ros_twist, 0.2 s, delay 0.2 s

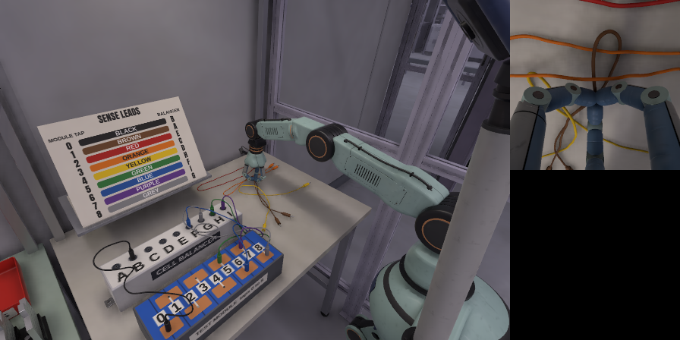R 688 -48 30, 2 1 -100, -46 -89 -1, 0, tips 0 -6 134, 8 4 134, -8 5 134. Base. Camera -48 664 742, 60 -59 -54, -68 -73 3

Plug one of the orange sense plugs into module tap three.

twist: {linear: {x: -0.024, y: -0.010, z: 0.272}, angular: {x: -0.03, y: -0.13, z: -0.01}}
gripper: {position: 0.000}
thumb: {thumb_x: 0.000, thumb_y: 0.000, thumb_z: 0.000}
index: {index_x: 0.000, index_y: 0.000, index_z: 0.000}
middle: {middle_x: 0.000, middle_y: 0.000, middle_z: 0.000}
cmd_vel: {linear: {x: 0.000, y: 0.000}, angular: {z: 0.00}}
